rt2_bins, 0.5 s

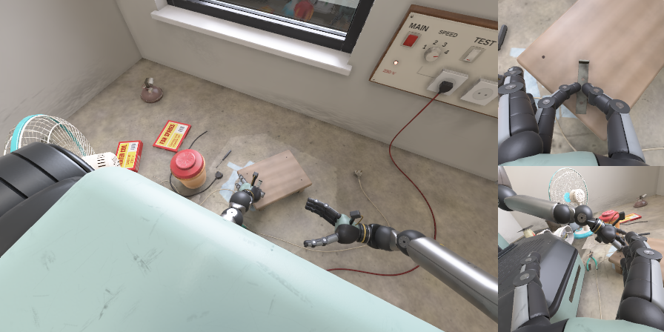R 361 -70 288, -23 97 -7, 95 21 -25, 126, tips 0 -75 145, 23 74 147, 0 74 147, -23 74 147. L 462 175 108, 62 3 -79, 0 -100 -4, 0, tips 0 10 145, 23 -89 140, 0 -7 147, -23 -87 142. Camera 111 29 983, 44 22 -87, 45 -89 0

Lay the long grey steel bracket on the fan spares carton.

0 128 128 128 128 128 128 0 128 128 128 128 128 128 128 128 128 128 128 128 131 145 170 128 128 131 255 128 128 128 128 128 128 128 128 128 128 128 128
